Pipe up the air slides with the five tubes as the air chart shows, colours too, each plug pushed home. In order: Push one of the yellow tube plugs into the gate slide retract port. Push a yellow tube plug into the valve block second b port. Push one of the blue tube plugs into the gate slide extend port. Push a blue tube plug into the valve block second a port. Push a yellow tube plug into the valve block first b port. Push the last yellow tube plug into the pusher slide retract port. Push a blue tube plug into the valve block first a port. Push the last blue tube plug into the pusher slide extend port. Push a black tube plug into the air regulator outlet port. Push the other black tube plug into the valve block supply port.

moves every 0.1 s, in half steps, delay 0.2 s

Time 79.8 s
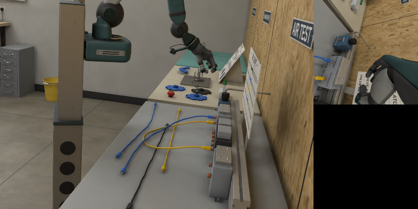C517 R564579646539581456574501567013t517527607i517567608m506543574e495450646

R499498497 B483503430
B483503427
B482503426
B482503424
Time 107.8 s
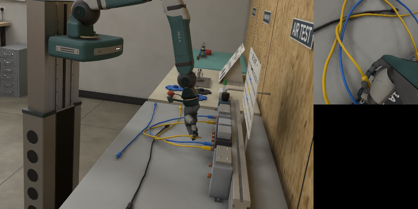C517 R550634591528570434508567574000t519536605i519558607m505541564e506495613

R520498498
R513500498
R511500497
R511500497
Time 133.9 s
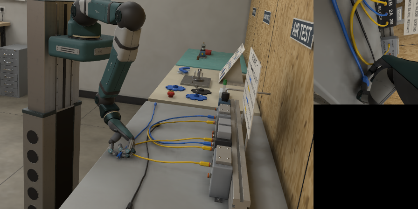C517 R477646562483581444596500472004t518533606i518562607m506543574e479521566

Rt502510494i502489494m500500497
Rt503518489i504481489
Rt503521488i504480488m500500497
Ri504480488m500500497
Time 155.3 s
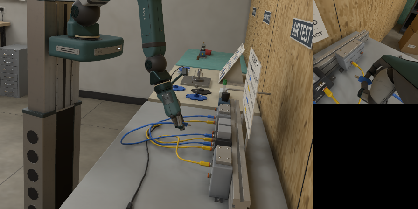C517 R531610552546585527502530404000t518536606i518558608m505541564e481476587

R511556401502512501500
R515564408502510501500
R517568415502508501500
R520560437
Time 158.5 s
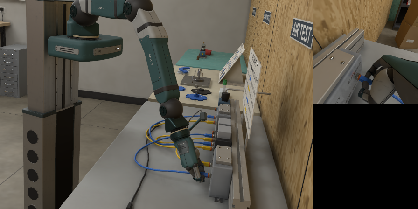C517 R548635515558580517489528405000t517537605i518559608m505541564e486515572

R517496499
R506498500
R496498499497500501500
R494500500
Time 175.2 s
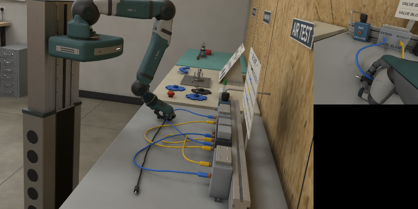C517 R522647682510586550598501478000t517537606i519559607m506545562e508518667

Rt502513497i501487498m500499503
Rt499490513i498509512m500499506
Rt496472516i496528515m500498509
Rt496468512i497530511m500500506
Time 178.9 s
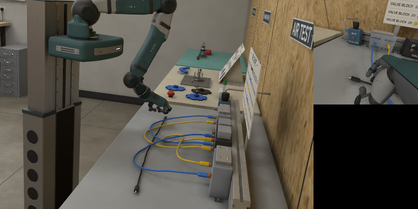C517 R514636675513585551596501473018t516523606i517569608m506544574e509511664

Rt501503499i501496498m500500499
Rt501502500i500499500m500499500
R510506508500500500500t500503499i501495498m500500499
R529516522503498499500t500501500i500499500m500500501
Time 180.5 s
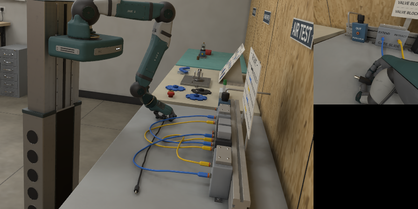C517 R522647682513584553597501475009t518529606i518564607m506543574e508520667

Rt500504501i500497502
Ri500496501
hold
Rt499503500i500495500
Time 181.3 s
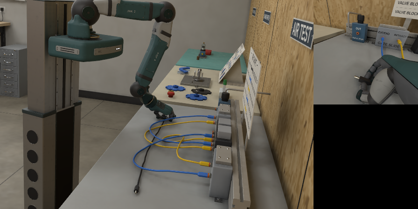C517 R522647681513584553597501475004t518532607i518559608m506543574e508520667

Rt502523487i504480487m500500497
Rt502522487m500500497
Ri504481488m500500497
Rt502522487m500500497
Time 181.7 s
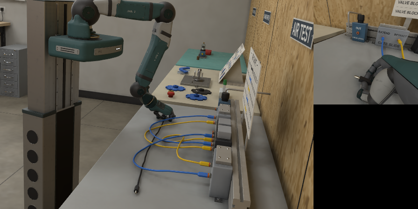C517 R522648682513584553597501475001t518534605i519557606m506544571e508520667

Rm500500497
Rm499497495
hold
hold
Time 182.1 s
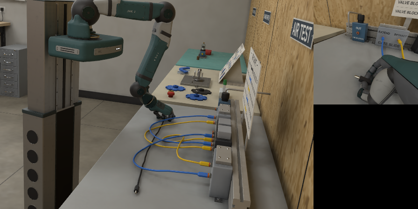C517 R521647682513584553597501475000t518535606i519557606m506544567e508520667

hold
hold
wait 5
R502494501
R502484501
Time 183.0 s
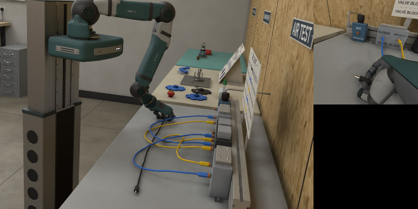C517 R521647682513584553597501475000t518535606i519557606m505541564e508520667

R506464502503504503500
R508448502506508506500
R518434508511514510500
R530432512516520516500
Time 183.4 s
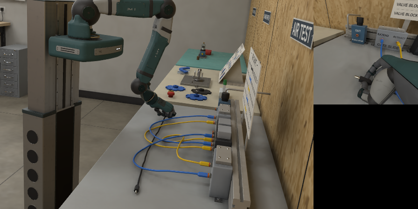C517 R522642682513583554596503473000t518535606i519557607m505541564e508516667

R535442516517524518500
R535456516519526519500
R535468516519526519500
R535474516517526520500
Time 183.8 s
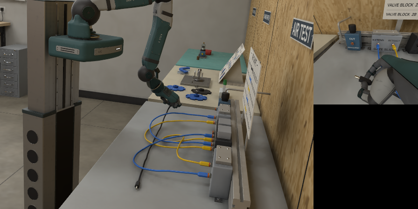C517 R528629685512577562590518460000t518535606i519557607m505541564e505499666

R536480514517526520500
R536484514517528518500
R533490515517528518500
R535492516515528519500
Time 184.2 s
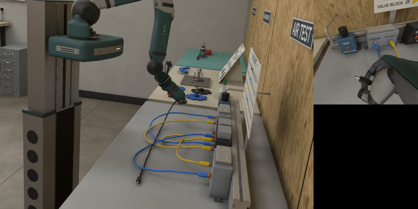C517 R536623689515570570576537447000t517535606i519557607m505541564e502490665

R536494514515528519500
R536496514513528517500
R533500515513528517500
R533502515513530519500
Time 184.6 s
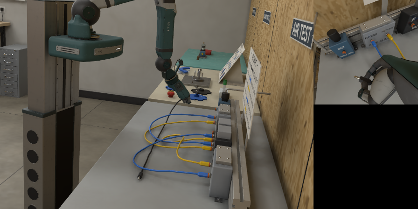C517 R544622692521564574557553438000t517535606i519557607m505541564e500488665

R535502516513530519500
R535504516511530518500
R535506516512530516500
R534508517512532516500
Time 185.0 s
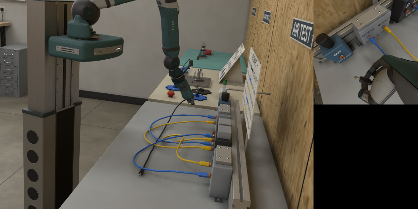C517 R552622696529560574534566433000t517535606i519557607m505541564e500488666

R534512517509532518500
R537516516509532518500
R544524514508532515500
R546536513508530515500
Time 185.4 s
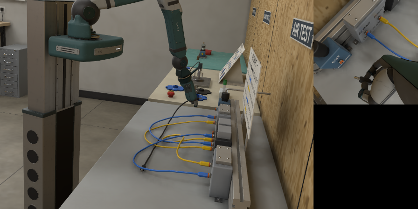C517 R559624700539559571509574434000t517535606i519557607m505541564e501492668

R544542508505522510500
R537542502503514505500
R522526497
hold
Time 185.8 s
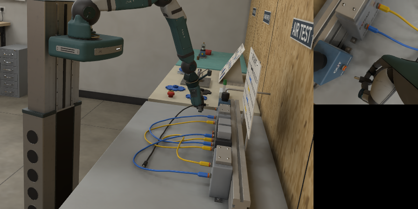C517 R569632702547559565490577437000t516535606i519557607m505541564e504502670

hold
hold
R500500500
hold
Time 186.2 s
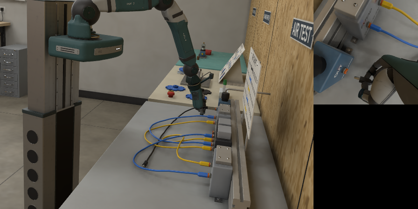C517 R571634702548559565488577438000t516535606i519557607m505541564e505506670

hold
hold
hold
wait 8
R504502501504510501500
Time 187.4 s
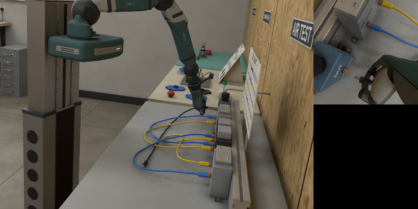C517 R571634702548559565488577438000t516535606i519557607m505541564e505506670

R508502501508518501500
R512502502508522501500
R515502501508520501500
R515502499506514500500
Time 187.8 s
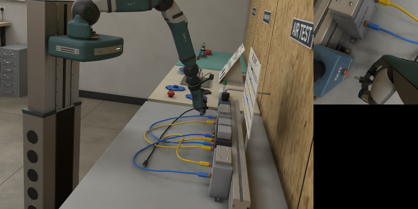C517 R572635702553557562483579442000t516535606i519557607m505541564e505506670

R516500497
R514500496500502500500
R511500497500502500500
R511500497
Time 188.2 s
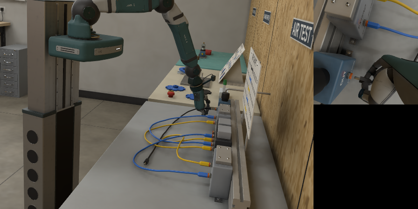C517 R576635702558555559478581446000t516535606i519557607m505541564e506508670

R509500497
R505498497
hold
hold
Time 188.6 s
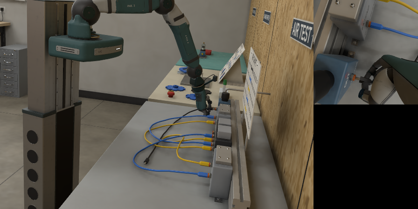C517 R578635702559555559478581446000t516536606i519557607m505541564e506510669

R502500501
hold
R508498501500502500500
R513496498
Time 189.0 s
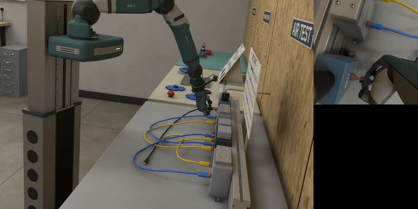C517 R578635702559555559478581446000t516536606i519557607m505541564e506510669

R517494499
R519494500500502500500
R523494499
R528494499
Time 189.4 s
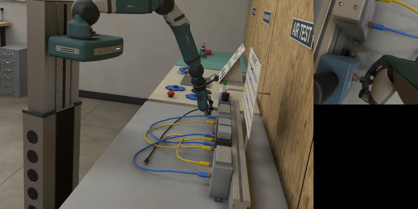C517 R580635701559556558477581446000t515536605i519558607m505541564e507510669

hold
hold
hold
hold
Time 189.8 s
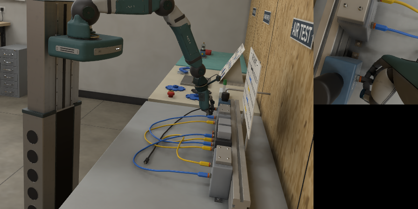C517 R582635701560556558476581446000t514537604i518558607m505541564e507511668

R506498502
R497500501
R495500503500498500500
R496500501
R496500501
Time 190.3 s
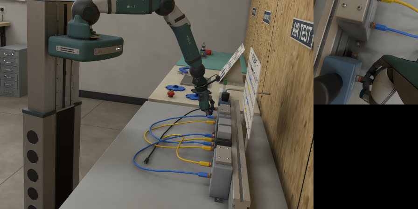C517 R581635701560555558476581447000t514537605i519557607m505541564e507511668

hold
hold
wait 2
R498500499t502511494i502489494
R501500498t499500500i500499500
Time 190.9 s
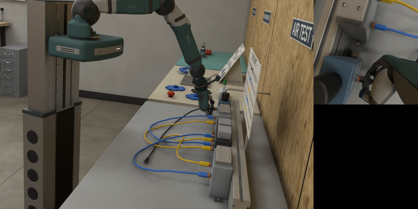C517 R581635701559555558477581447000t515537605i519557607m505541564e507511668

Rt500498500i500502500
R502500501t500496501i499504500
R502500501t501492500i499508499m500500503
Rt502491501i499508500m501501505
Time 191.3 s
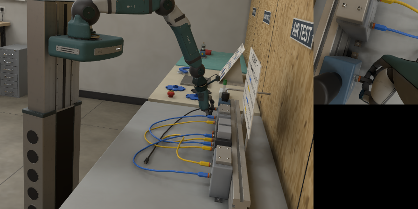C517 R581635701559555558477581446001t515535606i518560608m505541564e507511668

Rt502495500i499505500m501502507
Rm501503506
R499498497m500502505
R492490493501500498500m500502506
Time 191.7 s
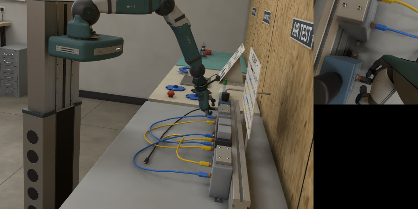C517 R581634701559555558477581446013t516526606i517567607m506542569e507511668

R483478486499498496500
R473464474499492491500m500500502
R463460459496486486500
R460460447494480479500t500500501m500500499
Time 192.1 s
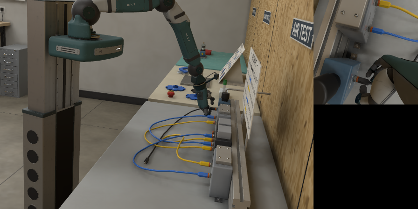C517 R579631699560554559479582446014t517526606i517567607m506544575e506507668

R461462439492478474500m500500499
R463466438490478474500
R467472439487478475500
R469476440485478474500
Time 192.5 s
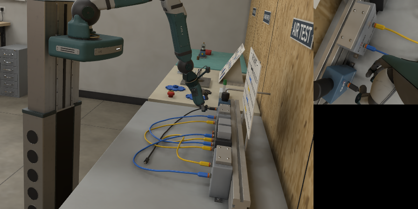C517 R570622688559548565501580441014t517526607i517567607m506544574e505495662

R469480440483478474500
R470482438481480475500
R472484438478482476500
R472484438476482477500
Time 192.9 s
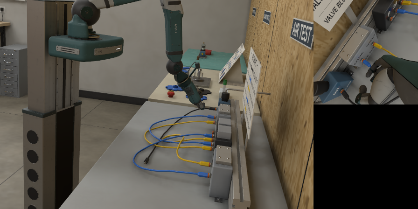C517 R563617675556545569526570433014t517526607i517567607m506544574e505489655

R472486438475484479500
R471488440473484481500
R469490440472486483500
R470490438470486484500
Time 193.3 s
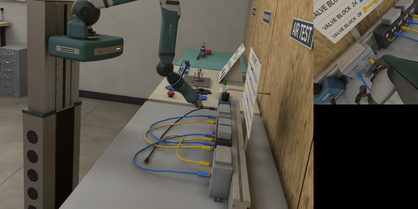C517 R557614661555549568545551427014t517526607i517567607m506544574e506488647

R470490438470488484500
R471492440469488486500
R469492440466490489500
R469494440465490491500
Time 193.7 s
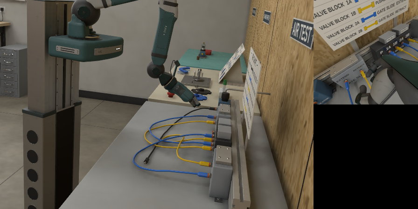C517 R550612648554557561558527423014t517526607i517567607m506544574e507488639

R471494440465490493500
R471496440464492495500
R471496440464492495500
R470496442465494497500
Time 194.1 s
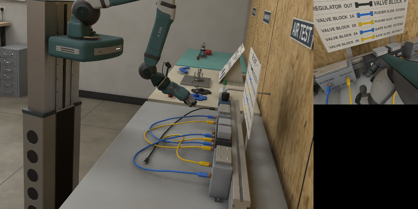C517 R543611635554569548565503424014t517526607i517567607m506544574e507489630

R469498441465494499500
R471498440463494503500
R471500440463494505500
R470502442463494505500
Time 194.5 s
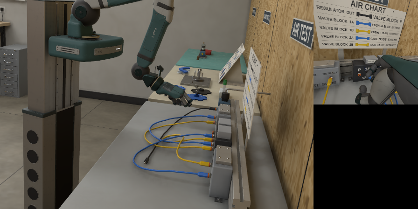C517 R537611622553579531569482430014t517526607i517567607m506544574e506490621

R470502442464496507500
R470502442465496510500
R470504442465496510500
R472506443465496512500
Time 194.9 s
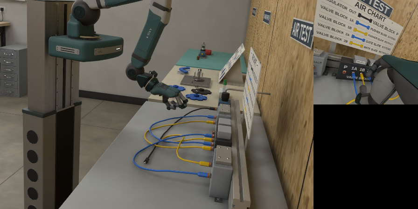C517 R530611608548587510573467440014t517526607i517567607m506544574e504490611

R473508441465494516500
R471508440467494517500
R471508440467496517500
R471510440469494519500
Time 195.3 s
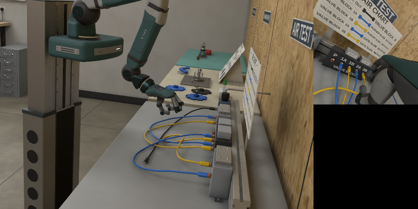C517 R524613595538592489579461453014t517526607i517567607m506544574e501490603

R473512441469494524500
R473514441473494525500
R470516442473494525500
R470518442475492526500
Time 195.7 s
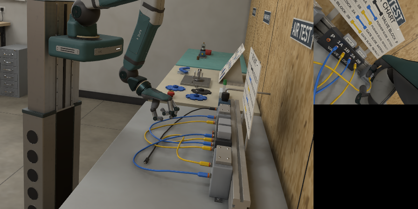C517 R518615584527592471586463464014t517526607i517567607m506544574e496491594

R473520441476492528500
R473524441477490531500
R473528441480490529500
R471534440482490530500
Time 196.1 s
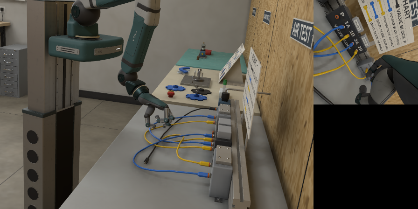C517 R511619569510588453595477477014t517526607i517567607m506544574e491491587

R473542441486490531500
R479548455490492524500
R486548472493494515500
R492530487498496508500
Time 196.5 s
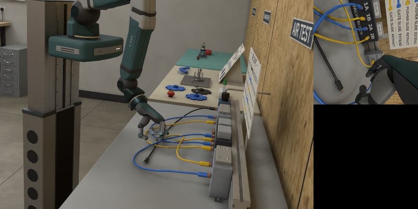C517 R505627556495582443599496486014t517526607i517567607m506544574e487495580

hold
R500500500500500500500
hold
R500504500t500501499
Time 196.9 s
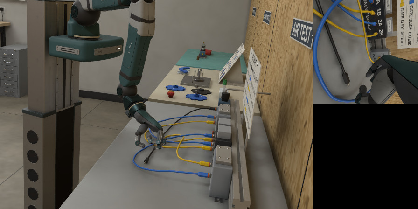C517 R503633554492580441599501488014t517526607i517567607m506544574e487500577

R499522504t501504498i501497499m500500499
R497542510503500499500t500502500i500498501m499500500
R497554510t501505499i501496499m500500499
R500556506502500501500t500499501i500500501m500500501
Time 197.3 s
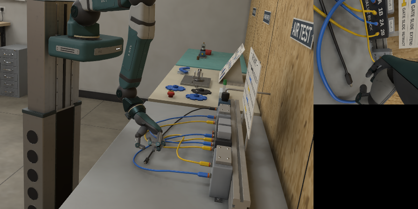C517 R503636554492580441599501488011t517528606i518566607m506544574e487502577

R501544504t500504499i500496498m500500499
R499526502t500498501i500501501m500500501
R499512502
Rm500500501
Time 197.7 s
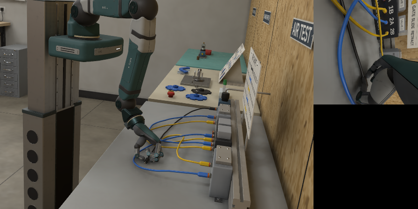C517 R503646556492581442599501488007t517531606i518563607m506544574e489513575

Ri499502502
hold
Rt501503501i500497502
Rt501504501
R498506499i500496501
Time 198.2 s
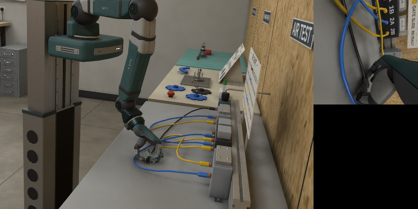C517 R503647556492581442599501488008t517530606i518563606m506543574e489514575

Rt501503500i501495501
Rt501503500
Rt501501499i501497499
Rt502510494i502490494m500500497
